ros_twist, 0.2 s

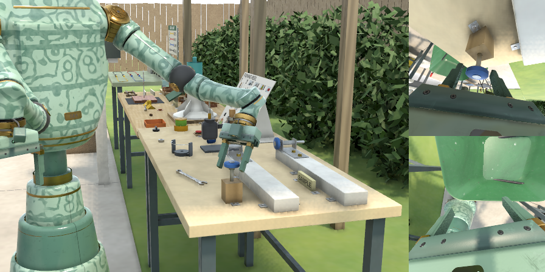R 430 -340 154, 0 0 -100, 0 -100 0, 110. L 583 233 107, 11 -56 -82, 98 19 0, 62. Base. Camera 1473 -839 511, -66 72 -22, 73 68 0

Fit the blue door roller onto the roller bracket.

right_twist: {linear: {x: 0.000, y: 0.000, z: 0.000}, angular: {x: 0.00, y: 0.00, z: 0.00}}
right_gripper: {position: 0.110}
left_twist: {linear: {x: 0.003, y: -0.001, z: -0.001}, angular: {x: 0.00, y: 0.00, z: 0.00}}
left_gripper: {position: 0.062}
cmd_vel: {linear: {x: 0.000, y: 0.000}, angular: {z: 0.00}}
